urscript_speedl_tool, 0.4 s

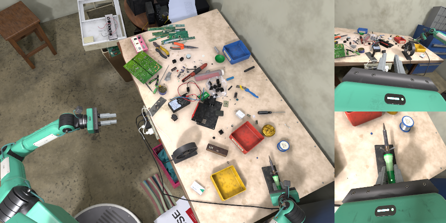R 536 1211 200, 17 76 63, 94 -32 13, 22. L -245 1070 483, 98 13 17, 17 0 -98, 22. Base. Camera 1997, 1 90 44, 100 -1 0

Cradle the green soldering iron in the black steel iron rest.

speedl(in_tool([0.000, -0.002, 0.002, 0.00, 0.00, 0.00]), a=5) # right
rq_move(172) # right
speedl(in_tool([0.000, 0.000, 0.000, 0.00, 0.00, 0.00]), a=5) # left
rq_move(203) # left
set_base([0.000, 0.000, 0.000])
